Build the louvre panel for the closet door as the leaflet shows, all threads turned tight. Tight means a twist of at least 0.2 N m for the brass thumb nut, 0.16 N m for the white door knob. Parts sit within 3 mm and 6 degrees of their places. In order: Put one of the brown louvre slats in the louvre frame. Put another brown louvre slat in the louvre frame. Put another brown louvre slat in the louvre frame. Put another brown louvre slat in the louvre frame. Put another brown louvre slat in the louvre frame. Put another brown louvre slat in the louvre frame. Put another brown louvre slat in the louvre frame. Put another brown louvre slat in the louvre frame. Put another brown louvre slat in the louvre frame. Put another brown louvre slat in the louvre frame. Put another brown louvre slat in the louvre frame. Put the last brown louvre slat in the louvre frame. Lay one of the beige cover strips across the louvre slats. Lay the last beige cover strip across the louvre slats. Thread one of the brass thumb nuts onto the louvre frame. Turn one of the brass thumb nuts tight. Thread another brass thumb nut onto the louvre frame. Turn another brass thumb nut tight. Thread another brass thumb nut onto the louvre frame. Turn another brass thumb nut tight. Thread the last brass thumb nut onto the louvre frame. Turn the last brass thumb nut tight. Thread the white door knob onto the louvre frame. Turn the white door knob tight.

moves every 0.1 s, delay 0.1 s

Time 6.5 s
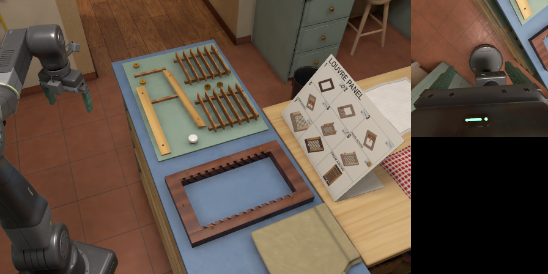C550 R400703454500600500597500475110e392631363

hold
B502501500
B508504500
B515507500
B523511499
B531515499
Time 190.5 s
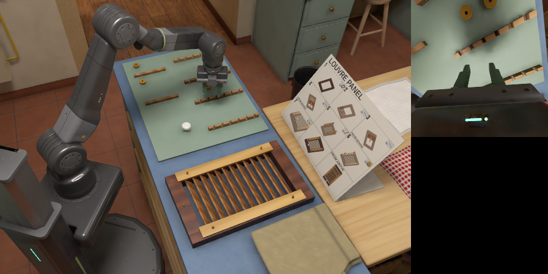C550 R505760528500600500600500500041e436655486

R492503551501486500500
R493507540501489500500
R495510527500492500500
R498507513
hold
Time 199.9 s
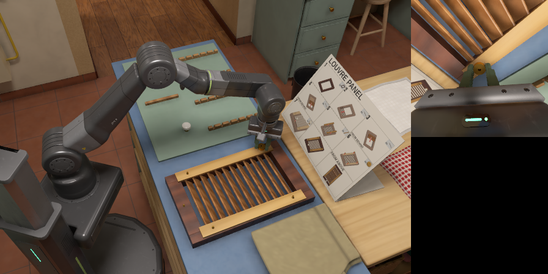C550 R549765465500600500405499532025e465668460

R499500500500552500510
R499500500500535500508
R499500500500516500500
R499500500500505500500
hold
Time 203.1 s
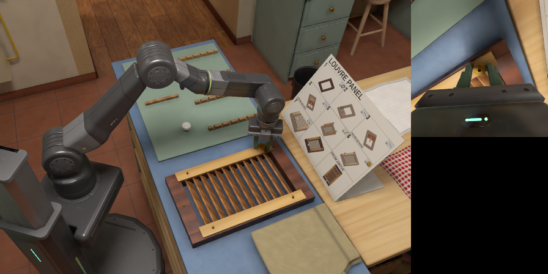C550 R550765465500600500600500500033e465668460

R498499499500446500500
R498499500500446500500
R499499500500450499467
R499499500500466499500
R499499500500484500500
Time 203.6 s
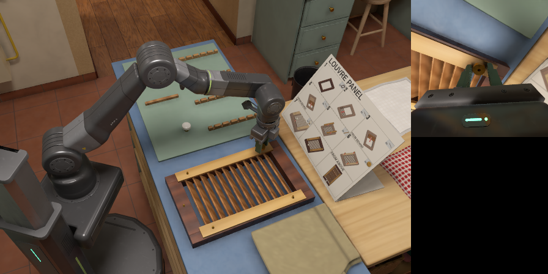C550 R549765465500600500558500582033e465668460

R499499500500495500500
hold
hold
hold
hold
R500499500500522500500
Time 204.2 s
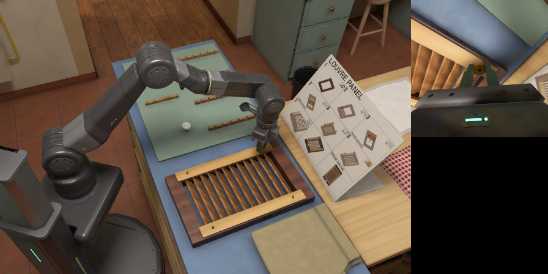C550 R549765465500600500551500586025e465668460

R500499500500544500500
R500499500500553500500
R500499500500554500500
R499499500500554500500
R499499500500554500500
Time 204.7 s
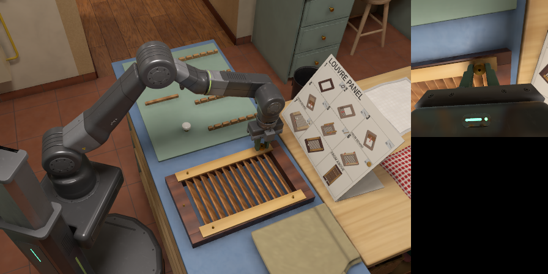C550 R549765465500600500598500522025e465668460

R499499500500554500500
R499499500500554500500
R499499500500553500500
R499499500500553500500
R499499500500553500500
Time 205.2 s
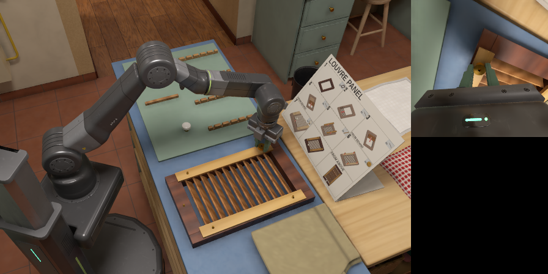C550 R549765465500600500571500429025e465668460

R499499500500553500500
R499499500500553500500
R499499500500553500500
R499499500500554500500
R499499500500554500500
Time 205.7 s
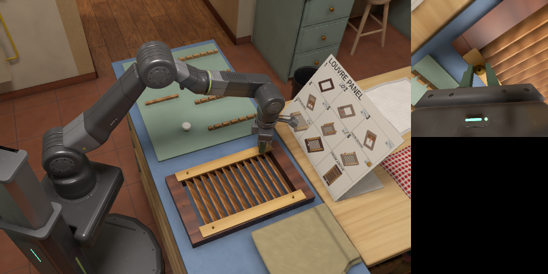C550 R549765465500600500479500402025e465668460

R499499500500553500500
R499499500500553500500
R499499500500553500500
R499499500500553500500
R499499500500553500500
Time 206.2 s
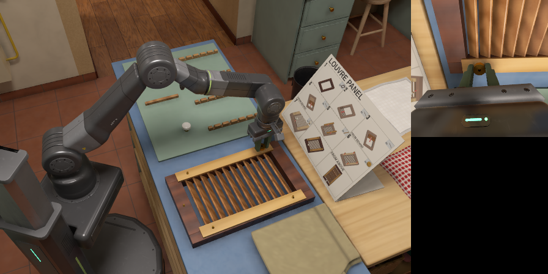C550 R549765464500600500406500465025e465668460

R499499500500553500500
R499499500500554500500
R499499501500554500500
R499499501500553500500
R499499501500550500510
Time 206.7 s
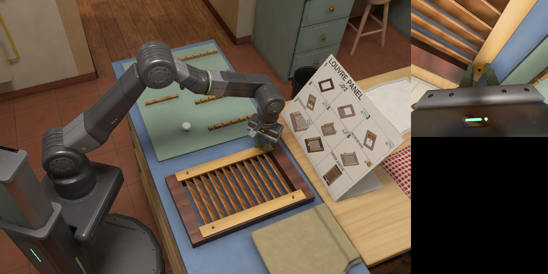C550 R549765465500600500420500560025e465668460

R499499500500534500508
R499499500500516500500
hold
R499499500500501500500
R499499500
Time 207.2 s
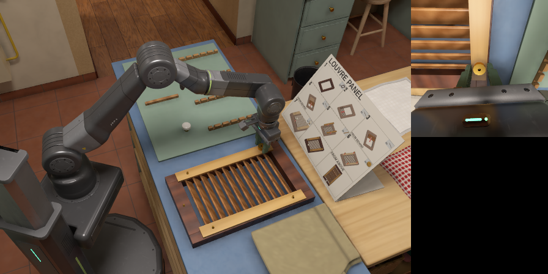C550 R549765465500600500452500588033e465668460

hold
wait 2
R499499499500478500500
R499499499500456500500
R499499500500447500500
R499499500500446500500
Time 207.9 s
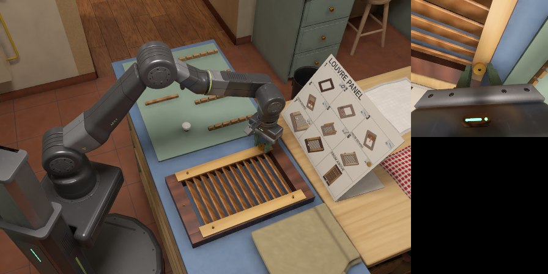C550 R549765465500600500421500561033e465668460

R499499500500447500500
R499499499500447500500
R499499499500447500500
R499499500500447500500
R499499500500446501500
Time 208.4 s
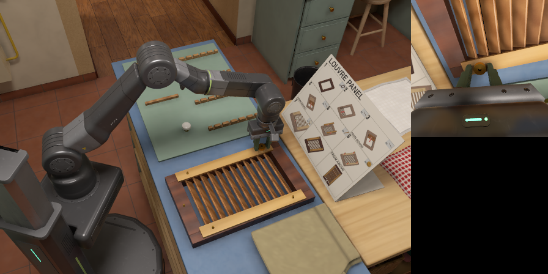C550 R550765465500600499406500466033e465668460

R498499500500446501500
R499500499500447500500
R499499499501447500500
R499499500500447500500
R499499500500447500500
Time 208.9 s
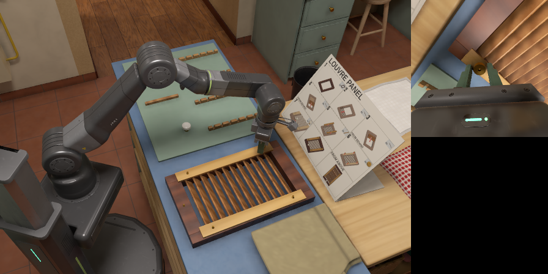C550 R549765465500600500479500402033e465668460

R499499500500446500500
R499499499500447500500
R499499500500447500500
R499499500500447500500
R499499500500447500500
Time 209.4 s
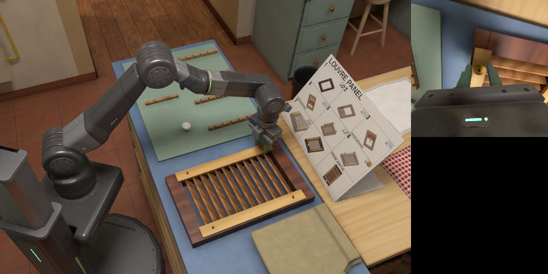C550 R549765465500600500563500423033e465668460

R499499500500446500500
R499499500501446500500
R498499500501447500500
R498499499500447500500
R499499499500447499500
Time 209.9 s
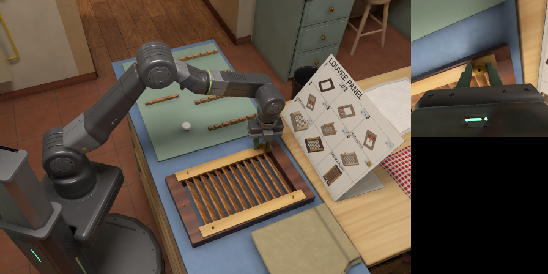C550 R549765465500600501598500522033e465668460

R499499500500447499500
R499499500500450500467
R499499500500466500500
R499500499500483500500
hold
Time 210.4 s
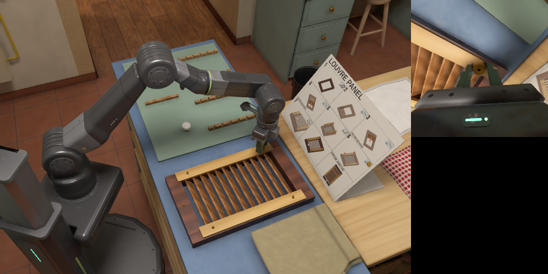C550 R549765465500600500552500585033e465668460

R499499500
hold
hold
hold
hold
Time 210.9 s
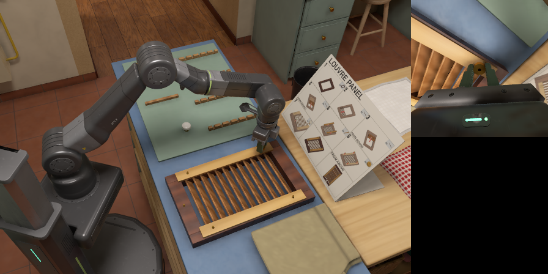C550 R549765465500600500550500587025e465668460

R499499500500522500500
R499499500500544500500
R499499500500553500500
R499499500500553500500
R499499500500553500500
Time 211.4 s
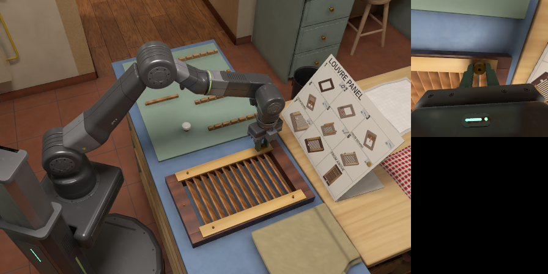C550 R549765465500600500591500541025e465668460

R499499500500554500500
R499499500500554500500
R499499500500553500500
R499499500500553500500
R499499500500554500500
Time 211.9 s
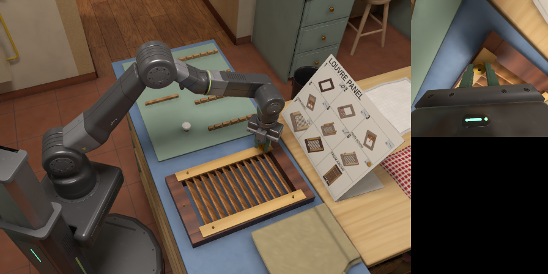C550 R549765465500600500584500446025e464668460

R499499500500554500500
R499499500500553500500
R499499500500553500500
R499499500500553500500
R499499500500553500500
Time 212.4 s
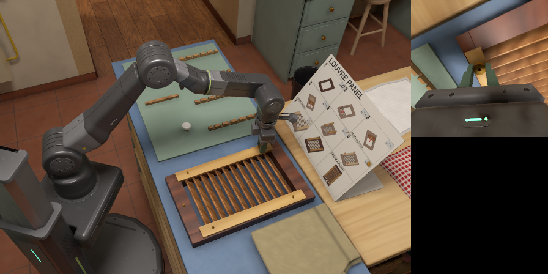C550 R549765465500600500499500400025e464668460

R499499500500554500500
R499499500500554500500
R499499500500553500500
R499499500500553500500
R499499500500554500500
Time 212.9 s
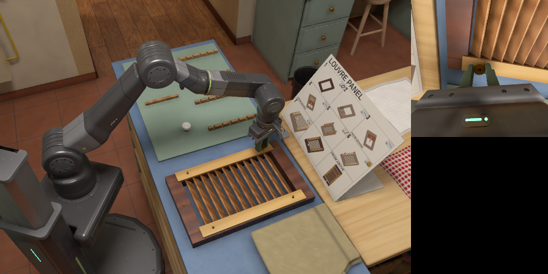C550 R549765465500600500421500439025e465668460

R499499500500554500500
R499499500500553500500
R499499500500553500500
R499499500500554500500
R499499500500554500500
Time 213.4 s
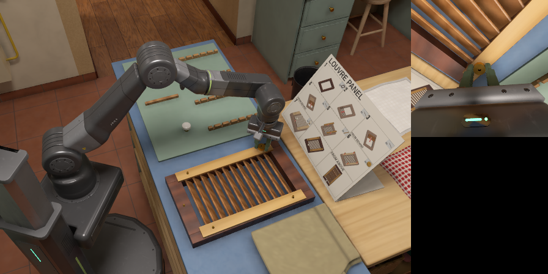C550 R549765465500600500406500534025e465668460

R499499500500550500510
R499499500500534500508
R499499500500516500500
R499499500500505500500
hold
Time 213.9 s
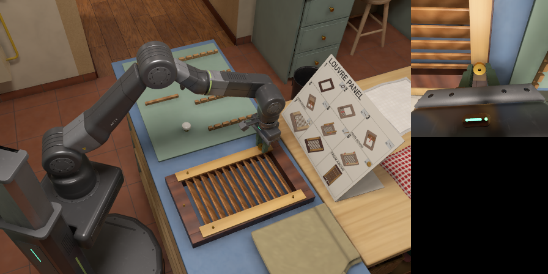C550 R549765465500600500452500588035e465668460

hold
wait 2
R499499499500478500500
R499499499500456500500
R499499500500448500500
R498499500500447500500
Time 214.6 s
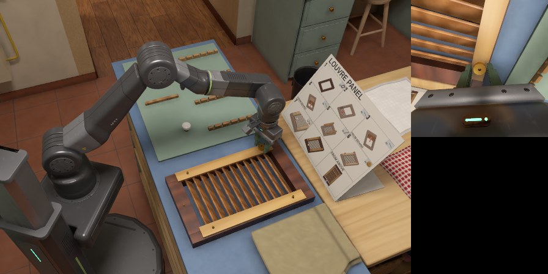C550 R549765465500600500427500568033e465669460

R498499500501447500500
R499499499501447500500
R500499499500447500500
R499499500500447500500
R499499500500447500500
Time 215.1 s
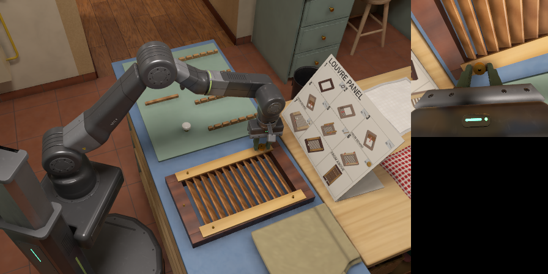C550 R549765465500600500401500486033e465668460

R499499499500447500500
R499500500500447500500
R499500500500447500500
R499499500500446500500
R499499499500446500500
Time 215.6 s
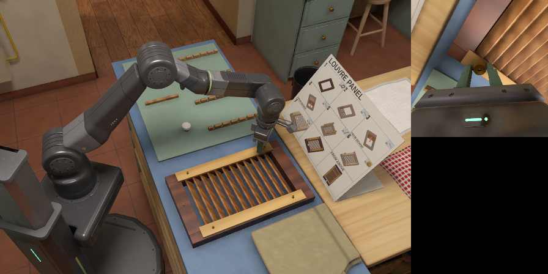C550 R550766465500600500468500405033e465669460

R499499499500447500500
R499499500500447500500
R499499500500447500500
R499499500500447500500
R498499500500447500500
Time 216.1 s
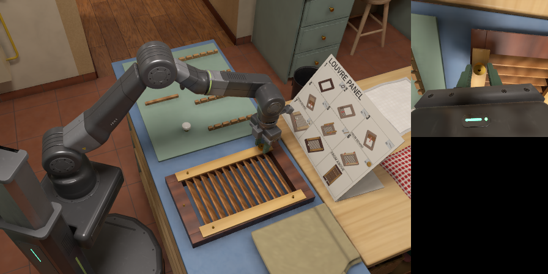C550 R550766465500600500562500422033e465668460

R498499500500447500500
R499499500501447500500
R499499499501447500500
R499499499500447499500
R499499500500447499500
